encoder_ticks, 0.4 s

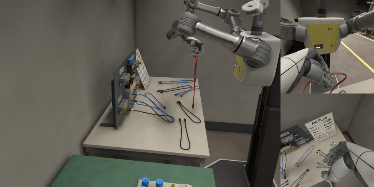R joints 86 111 -73 84 -54 91 -127, 464 -498 505, -13 74 -66, 60 -47 -64, 24, tips 15 30 134, 25 71 135, 6 70 135, -11 71 131. L joints 112 19 -96 82 -31 107 92, 380 -38 389, -3 56 -82, 100 6 0, 0, tips 18 -40 123, 20 -54 124, 7 -49 67, -11 -46 60. Torso joints 744. Base. Camera 471 1555 759, 16 -91 -37, -99 -17 0
3021,3316,1215,3002,1431,3080,607,24,15,30,134,25,71,135,6,70,135,-11,71,131,3322,2263,954,2977,1700,3269,3099,0,18,-40,123,20,-54,124,7,-49,67,-11,-46,60,744,0,0,2048

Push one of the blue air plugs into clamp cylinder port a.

3021,3316,1215,3003,1430,3080,609,24,15,30,134,25,71,135,6,71,135,-11,71,131,3315,2202,950,2925,1699,3256,3098,0,21,-62,113,24,-36,111,7,-49,67,-11,-46,61,744,0,0,2048
